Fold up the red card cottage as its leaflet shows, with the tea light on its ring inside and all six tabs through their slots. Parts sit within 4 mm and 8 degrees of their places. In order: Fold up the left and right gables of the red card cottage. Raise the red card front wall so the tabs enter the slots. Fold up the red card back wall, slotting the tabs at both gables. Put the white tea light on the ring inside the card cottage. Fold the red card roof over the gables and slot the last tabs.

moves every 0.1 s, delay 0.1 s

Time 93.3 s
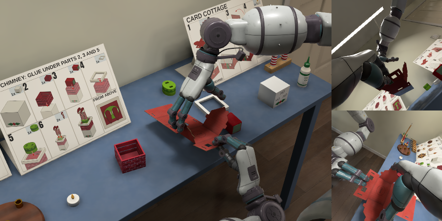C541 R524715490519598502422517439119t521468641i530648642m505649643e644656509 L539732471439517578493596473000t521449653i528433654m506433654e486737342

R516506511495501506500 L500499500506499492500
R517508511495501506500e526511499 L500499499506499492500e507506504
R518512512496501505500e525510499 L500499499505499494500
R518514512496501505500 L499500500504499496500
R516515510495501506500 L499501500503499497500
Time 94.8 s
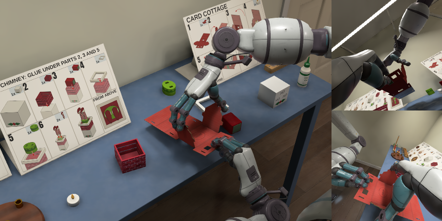C541 R525721489509597476416494445119t522468641i530648642m505649642e651667509 L539732470440517578510599487000t521449653i528433654m506433654e492742344

hold
R501499500500501500500
hold
R500500500500500500500
Rt503498501i502493505m500494506
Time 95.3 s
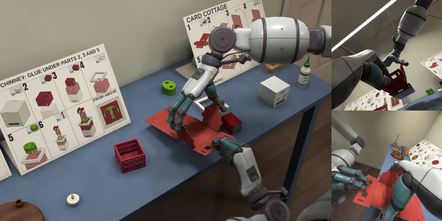C541 R524721489512596474416496446119t522468641i530648642m505649642e649666509 L539732470440517578510599486000t521449653i528433654m506433654e492742344

Rt505508506m500491506
Rt506518510i502493505m500489506
Rt506518509i501498502m500486505
Rt506517507i500498502m500487504
Rt505510504i500500501m500487504
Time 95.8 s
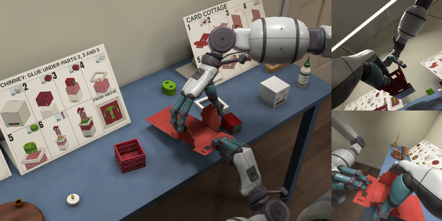C541 R524721489512596475416496446119t529484651i532641647m505634651e649666509 L539732470440517578510599486000t521449653i528433654m506433654e492742344

Rt501505501i500504499m500489503
Rt499502500i500506497
Rt499503500i500507497
Ri500506497
Ri500504498
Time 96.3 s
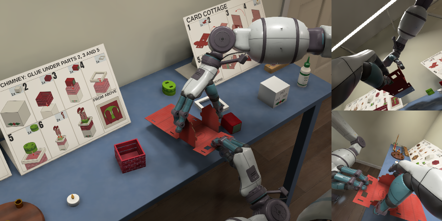C541 R524721489512596474416496446119t531493653i532649645m506621654e649667509 L539732470440517578510599486000t521449653i528433654m506433654e492742344

hold
hold
R499503501498500499500 L500503500
R499508501495500498500 L500507500
R498514502491499496500 L500513500
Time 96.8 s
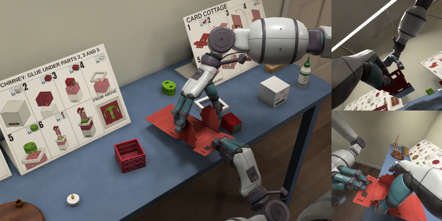C541 R524722489513595472416496446119t531494653i532649645m506621654e649667509 L539733470440517578510599486000t521449653i528433654m506433654e492742344

R498519505489499494500 L500518500e504502499
R497523504488499492500 L500523500e504503499
R496524503488499492500 L500524501e505504499
R496524502489498492500 L500525500e506506499
R497520502491498493500 L500522500e506505499
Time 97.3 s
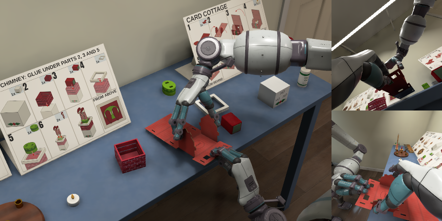C541 R523732490524585453416494446119t531494653i532649645m506621654e639676507 L539744470440517578510599487000t521449653i528433654m506433654e494744343

R498518500493499494500 L500522500e506505499
R499515499494499495500 L500521500e506504499
R500514499495499496500 L501519500e505504499
R499511499497499497500 L500517500e505504500
R500509499498499498500 L500514500499500499500t506469486e504503500
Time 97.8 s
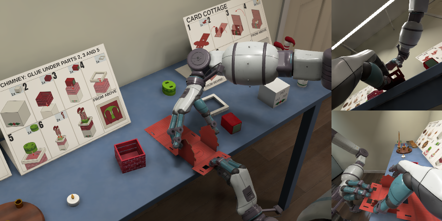C541 R522740489533576444417495444119t531494653i532649645m506621654e629682503 L539755470440517578510599487000t521449653i528433654m506433654e497746342

R500507499499499498500 L500510500498500499500
L500504500496500497500
R500502499 L499500501493500494500
L498495502489500491500
L498492502486500489500
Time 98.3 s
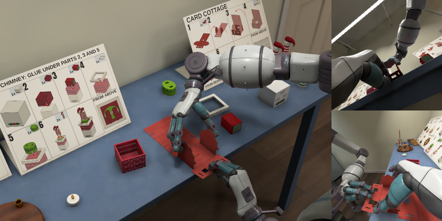C541 R522743489535574443417496444119t531494653i532649645m506621654e627684502 L539759471441527576516596479000t521449653i528433654m506433654e498747341

L498492502486500488500e492495497
L497492503486500489500e492494501
L497491504485500489500e493494502
L497491504485500488500e494494504
L496491504486500488500
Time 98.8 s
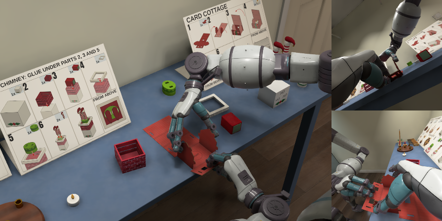C541 R522743489535574443418496444119t531494653i532649645m506621654e627684502 L538755472450557565535582455000t521450653i528434654m506433654e495745340

R500501500 L496492505486500488500
L496492506485501488500
L495492507485501488500e494492515
L495493507485500488500e494491518
L495494507485500489500e495491519
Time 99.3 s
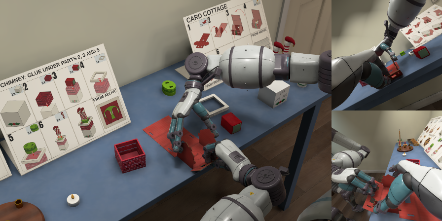C541 R522743489535574443418496444119t531494653i532649644m506621654e627684502 L536752474465582546550558435000t521450653i528434654m506433654e492742345

L494494507486500489500e496491518
L495495507487500489500
L496497506490500492500
L498498503493500495500
L498499501
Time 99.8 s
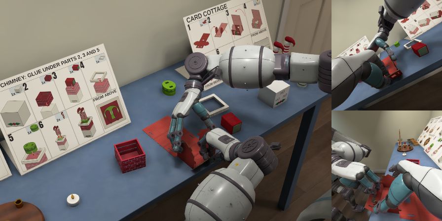C541 R522743489535574443418496444119t531494653i532649644m506621654e627684502 L534750476480594526558533425000t521450653i528434654m506434654e491738354

L499500501499500499500
hold
hold
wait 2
R500500500499501500500
R500500500499502500500
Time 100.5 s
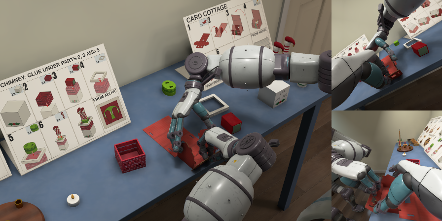C541 R522743489535574443418496444119t531494653i532649644m506621654e627684502 L534749476481595525558531425000t521450653i528434654m506434654e491737355

R500500500500503500500 L500500501
L499499501499500500500
R499500501500502500500 L499499502498500499500
L498498503497500497500
L497498504495500496500
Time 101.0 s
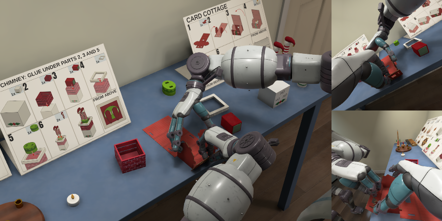C541 R522743489533574442415496447119t531494653i532649644m506621654e628685503 L534749477482595524558530424000t521450653i528434654m506434654e491737356

L496498505493500495500
L496498506492500494500e498493513
L496499505491500493500t506467485
L496498505492500494500
L497499504494500495500
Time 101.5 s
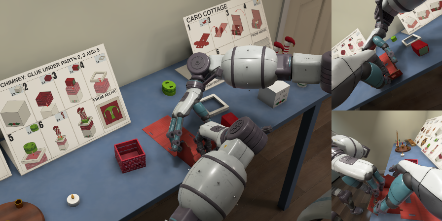C541 R522743489533574441415496447119t531494653i532649644m506621654e629685503 L532748479491599511560514422000t521450653i528434654m506434654e490735362

L498499502496500497500
hold
hold
hold
hold
R501500500
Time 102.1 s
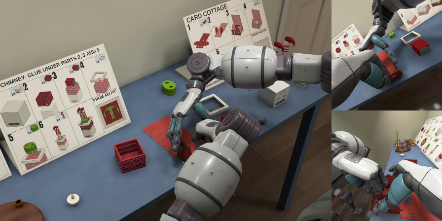C541 R522743489533574441415496447119t531494653i532649644m506621654e629685503 L532748480496600505561507421000t521450653i528434654m506434654e491734364

R501500500500501500500
R501500500500502500500 L500501501499500499500
L499500502497500498500
R501500500501501501500 L498500502496500497500
L498499503496500497500
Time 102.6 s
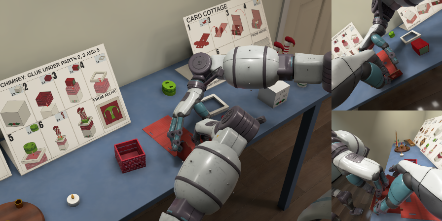C541 R522743489532574441414496449119t531494653i532649644m506621654e630685503 L531748480498600503561503421000t521450653i528434654m506434654e491734365

L499500502497500498500
hold
L500500500
hold
Li501521490m501511495
Rt490497500i498478510m500504500
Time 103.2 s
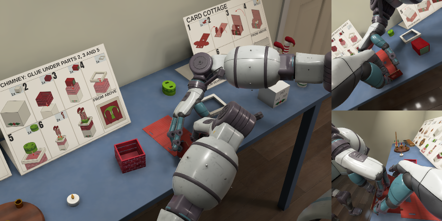C541 R522743489531575441414496449119t531494653i532649644m506621654e631685503 L531748480500600500561500421000t521450653i528434654m506434654e491733367

Rt491493499i498479509m500508500
Rt493491497i498487505m500511499 Li504522489m500511494
Rt498489496i499503498m500511497
Rt499489494i500513493m500511495
Rt499488493i500518489m500511493
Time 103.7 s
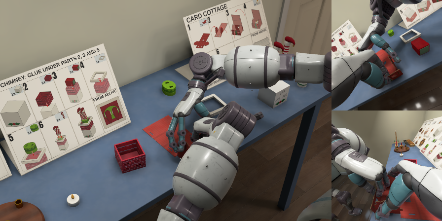C541 R522743489531575441414496449119t522482650i530629654m505634653e631685503 L531748480500600500561500421000t521450653i527434653m505434654e491733367

Rt499491494i500514491 Lt505467484i501521490
Rt500495497i500505496
Rt501498499i500499500
Rt500501500 Lt502466484i496517492m501510495
Ri500499501
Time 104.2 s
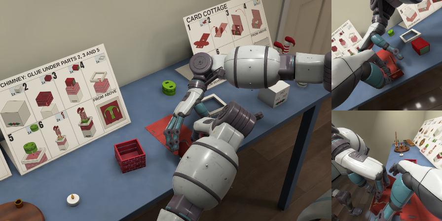C541 R522743489531575441414496449119t522472644i530643645m505643646e631685503 L531748480500600500561500421000t523451653i534435653m505434654e491733367

hold
L500501500499500499500i497519491
R499500500 L499501501498500498500
R499500501 L499500502497500497500
R498500503 L498500503495500496500
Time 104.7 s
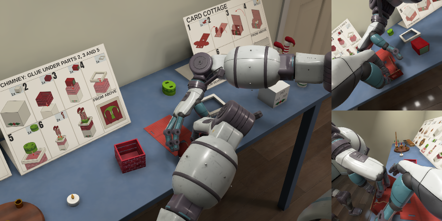C541 R522743489531575441414496449119t521473644i530643645m505643646e631685503 L531748481502600498561497421000t522450653i530434654m505434654e491733367

R497500504 L497500504493500494500
R496500505 L496500504492500493500e500494512
R495501505 L496501504492500494500
R496501504 L497500503493500495500
R498500503 L499501502495500497500
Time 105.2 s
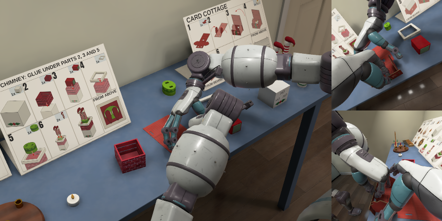C541 R520743491531575441414496449119t521473644i530643645m505643646e628685502 L530748482512598485560481422000t522450653i530434654m505434654e492731372

hold
hold
hold
R499496503499502500500 L500498500
R497492506499504500500e504494502 L501495499501500500500
R496485511499508501500e508492504 L502490498501500501500
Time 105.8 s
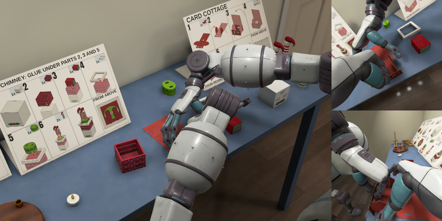C541 R520742492530574440414495450119t521473644i530643645m505643646e627685502 L530748482513598482560478423000t522450653i530434654m505434654e492730374

R494478514498511502500e515492504 L502487497502500502500
R494475517497514502500e516493505 L502484497502500502500
R493475518497514502500e517494505 L503484496502500502500
R493473521497515503500e519494505 L503482497503500503500
R494473522497516503500e522495504 L503482497503500503500
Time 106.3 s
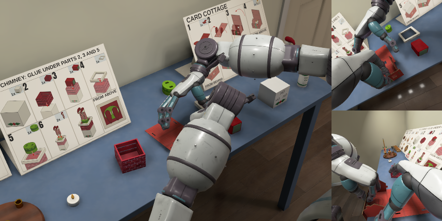C541 R516731500516573433405492469119t521473644i530643646m505643646e634681505 L531740481510599486560483422000t522450653i530434654m505434654e491728375

R495472524496517504500e522494504 L503480496503500502500
R495472524496517504500e521494504 L504480496503500502500
R496473524496517504500e521495504 L503480496503500503500
R496473524496517504500e521496503 L503480496503500503500
R496476523495517504500e521497502 L503481496503500503500
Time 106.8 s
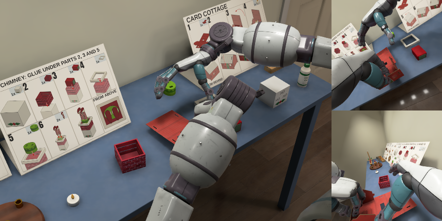C541 R512716512490568427401485500119t521473644i530643646m505643646e645677507 L532730479505600493561491421000t522450653i530434654m505434654e490726376

R498480522495516505500 L504480496503500503500
R499484521495516505500e522507499 L503480496503500503500t502467484i499520490
R500485521495517505500e523512497 L503480497503500503500
R501487520495516505500 L503481496502500502500
R501489518495515505500 L504482496502500502500
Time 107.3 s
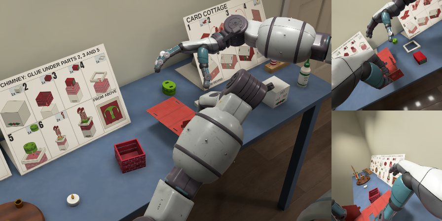C541 R509704524463560429407479531119t521473644i530643646m505643646e656678507 L534719477500600499561499421000t522450653i530434654m505434654e488722379

R500492514497511504500 L502487497502500502500
R499495508498507503500 L501492499
R499498504 L500496500
L500499500
hold
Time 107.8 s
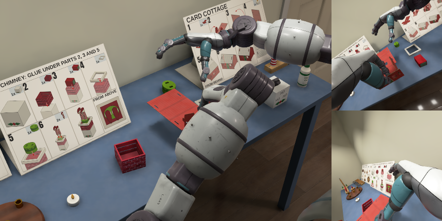C541 R509700531447553434416476548119t521473644i530643646m505643646e662680506 L535713476497600502561503421000t522450653i530434654m505434654e488720381

hold
R500508499
R498518500
R497532500e495516496
R495542501e492520495
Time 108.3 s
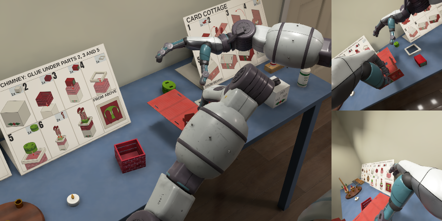C541 R508705531447553434415475547119t521473644i530643646m505643646e661683506 L535713476498600502561503421000t522450653i530434654m505434654e488720381

R494547500
R493545498e488532489
R488534493e487527490
R482522487
R479505485
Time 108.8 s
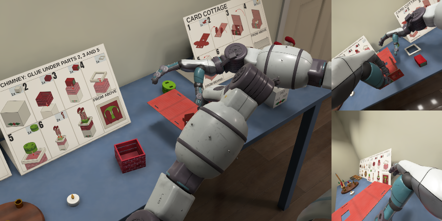C541 R504727529447553433415475547119t521473644i530643646m505643646e655696502 L535713476497600502561503421000t522450653i530434654m505434654e488720381

R480491488
R486479494
R493471501
R498468504e501479507
R499468502
